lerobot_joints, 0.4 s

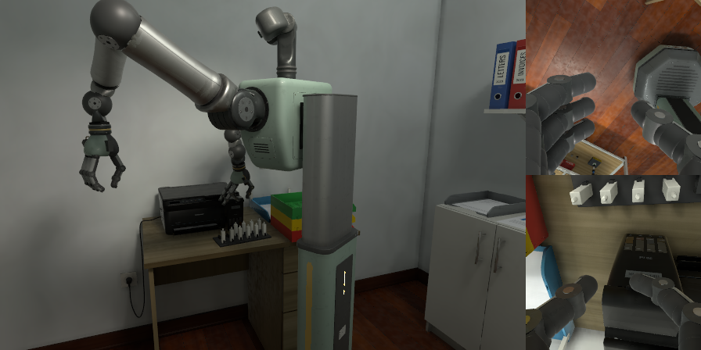R joints 99 28 -123 116 -74 -12 111, 449 -206 177, 10 -24 -97, 43 89 -18, 27, tips 0 -23 145, 23 102 129, 0 22 146, -23 102 129. L joints -1 121 -5 122 -68 23 -145, 376 468 369, -1 0 -100, 0 -100 0, 31, tips 0 25 145, 23 -23 146, 0 -24 147, -23 -23 146. Torso joints 818. Base. Camera -594 919 582, 62 -76 -19, -77 -63 -1
{"right_j1.pos": 99.1, "right_j2.pos": 27.9, "right_j3.pos": -122.8, "right_j4.pos": 116.0, "right_j5.pos": -74.4, "right_j6.pos": -11.7, "right_j7.pos": 111.3, "right_grip.pos": 21, "right_thumb_x.pos": 0.0, "right_thumb_y.pos": -22.9, "right_thumb_z.pos": 144.7, "right_index_x.pos": 23.0, "right_index_y.pos": 102.4, "right_index_z.pos": 129.4, "right_middle_x.pos": 0.0, "right_middle_y.pos": 21.8, "right_middle_z.pos": 146.3, "right_ring_x.pos": -23.0, "right_ring_y.pos": 102.4, "right_ring_z.pos": 129.0, "left_j1.pos": -0.8, "left_j2.pos": 121.0, "left_j3.pos": -4.6, "left_j4.pos": 121.9, "left_j5.pos": -68.4, "left_j6.pos": 23.2, "left_j7.pos": -144.6, "left_grip.pos": 24, "left_thumb_x.pos": 0.0, "left_thumb_y.pos": 24.6, "left_thumb_z.pos": 145.0, "left_index_x.pos": 23.0, "left_index_y.pos": -23.4, "left_index_z.pos": 146.4, "left_middle_x.pos": 0.0, "left_middle_y.pos": -23.6, "left_middle_z.pos": 146.8, "left_ring_x.pos": -23.0, "left_ring_y.pos": -23.2, "left_ring_z.pos": 146.4, "t1.pos": 818.2, "forward.pos": 0.0, "left.pos": 0.0, "turn_left.pos": 0.0}

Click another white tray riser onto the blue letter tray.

{"right_j1.pos": 90.1, "right_j2.pos": 16.1, "right_j3.pos": -122.1, "right_j4.pos": 105.7, "right_j5.pos": -72.9, "right_j6.pos": -11.8, "right_j7.pos": 113.9, "right_grip.pos": 22, "right_thumb_x.pos": 0.0, "right_thumb_y.pos": -22.9, "right_thumb_z.pos": 144.4, "right_index_x.pos": 23.0, "right_index_y.pos": 102.0, "right_index_z.pos": 129.7, "right_middle_x.pos": 0.0, "right_middle_y.pos": 22.0, "right_middle_z.pos": 146.0, "right_ring_x.pos": -23.0, "right_ring_y.pos": 102.2, "right_ring_z.pos": 129.3, "left_j1.pos": -0.8, "left_j2.pos": 120.9, "left_j3.pos": -4.6, "left_j4.pos": 122.1, "left_j5.pos": -68.3, "left_j6.pos": 23.1, "left_j7.pos": -144.5, "left_grip.pos": 24, "left_thumb_x.pos": 0.0, "left_thumb_y.pos": 25.1, "left_thumb_z.pos": 144.6, "left_index_x.pos": 23.0, "left_index_y.pos": -23.1, "left_index_z.pos": 146.4, "left_middle_x.pos": 0.0, "left_middle_y.pos": -24.0, "left_middle_z.pos": 146.7, "left_ring_x.pos": -23.0, "left_ring_y.pos": -22.9, "left_ring_z.pos": 146.3, "t1.pos": 820.4, "forward.pos": 0.0, "left.pos": 0.0, "turn_left.pos": 0.0}
